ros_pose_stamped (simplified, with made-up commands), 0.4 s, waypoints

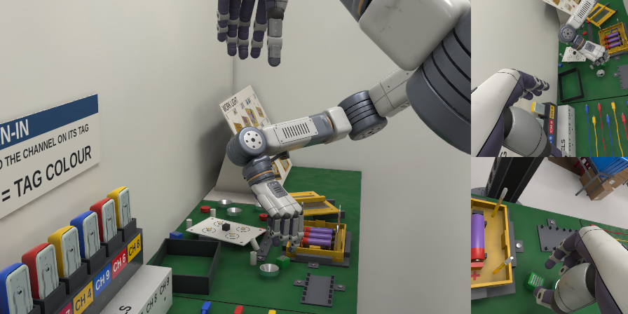R 445 -101 53, 0 0 -100, -83 55 0, 15, tips 15 26 124, 15 68 125, 6 44 74, -10 40 66, -22 39 60. L 440 270 479, 0 0 -100, -42 91 0, 96, tips 15 12 123, 21 -106 124, 4 -106 125, -13 -107 122, -28 -104 102. Base. Camera 307 1038 538, 20 -95 -25, -98 -22 2
right_pose: {position: {x: 0.4449, y: -0.1005, z: 0.0528}, orientation: {x: -0.473, y: 0.881, z: 0.000, w: 0.000}}
right_gripper: {position: 0.0151}
right_thumb: {thumb_x: 0.0153, thumb_y: 0.0257, thumb_z: 0.1243}
right_index: {index_x: 0.0154, index_y: 0.0679, index_z: 0.1254}
right_middle: {middle_x: 0.0061, middle_y: 0.0436, middle_z: 0.0740}
right_ring: {ring_x: -0.0102, ring_y: 0.0401, ring_z: 0.0663}
right_little: {little_x: -0.0217, little_y: 0.0387, little_z: 0.0598}
left_pose: {position: {x: 0.4404, y: 0.2701, z: 0.4788}, orientation: {x: -0.217, y: 0.976, z: 0.000, w: 0.001}}
left_gripper: {position: 0.0960}
left_thumb: {thumb_x: 0.0150, thumb_y: 0.0120, thumb_z: 0.1231}
left_index: {index_x: 0.0211, index_y: -0.1057, index_z: 0.1242}
left_middle: {middle_x: 0.0040, middle_y: -0.1062, middle_z: 0.1253}
left_ring: {ring_x: -0.0125, ring_y: -0.1069, ring_z: 0.1215}
left_little: {little_x: -0.0281, little_y: -0.1044, little_z: 0.1022}
base: {forward: 0.0000, left: 0.0000, turn_left: 0.000}

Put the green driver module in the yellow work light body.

right_pose: {position: {x: 0.4448, y: -0.0997, z: 0.0223}, orientation: {x: -0.482, y: 0.876, z: 0.001, w: 0.000}}
right_gripper: {position: 0.0165}
right_thumb: {thumb_x: 0.0154, thumb_y: 0.0246, thumb_z: 0.1245}
right_index: {index_x: 0.0152, index_y: 0.0688, index_z: 0.1255}
right_middle: {middle_x: 0.0060, middle_y: 0.0436, middle_z: 0.0735}
right_ring: {ring_x: -0.0103, ring_y: 0.0403, ring_z: 0.0665}
right_little: {little_x: -0.0214, little_y: 0.0389, little_z: 0.0592}
left_pose: {position: {x: 0.4404, y: 0.2699, z: 0.4789}, orientation: {x: -0.217, y: 0.976, z: 0.001, w: 0.001}}
base: {forward: 0.0000, left: 0.0001, turn_left: 0.000}
